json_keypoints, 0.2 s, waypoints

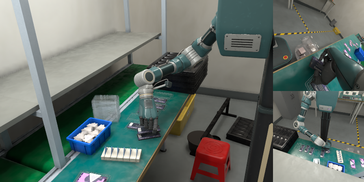R 338 117 19, 2 -2 -100, -51 86 -3, 23, tips 17 20 107, 17 71 108, 6 43 67, -10 40 60, -21 40 54. Base. Camera 9 900 598, 41 -81 -42, -90 -42 -6
{"arm": {"points": [335.5, 119.4, 139.4, 348.7, 98.7, 20.0, 326.9, 135.3, 18.9], "thumb": [17.1, 19.8, 107.3], "index": [17.1, 71.5, 107.8], "middle": [6.1, 43.4, 67.3], "ring": [-9.9, 40.3, 59.8], "little": [-21.2, 39.9, 54.0]}, "base": [0.0, 0.0, 0.000]}

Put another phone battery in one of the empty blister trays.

{"arm": {"points": [340.7, 94.3, 158.2, 349.0, 78.1, 38.8, 335.7, 102.8, 37.8], "thumb": [17.6, 30.8, 104.0], "index": [18.7, 60.6, 103.7], "middle": [6.1, 43.5, 64.3], "ring": [-9.9, 41.3, 56.8], "little": [-21.2, 40.9, 52.0]}}
